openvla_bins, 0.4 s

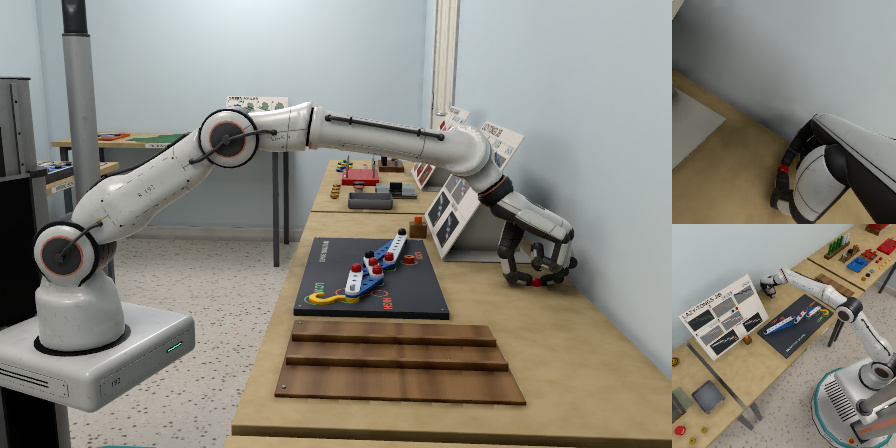R 375 118 1150, 4 97 23, 99 -1 -13, 2, tips 25 49 154, 26 82 156, 9 62 96, -14 57 86, -30 57 77. Base. Camera 372, 1 -97 -24

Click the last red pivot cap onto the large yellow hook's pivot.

123 103 120 128 128 128 0 128 129 128 129 126 128 128 129 125 127 129 125 128 129 126 128 128 128
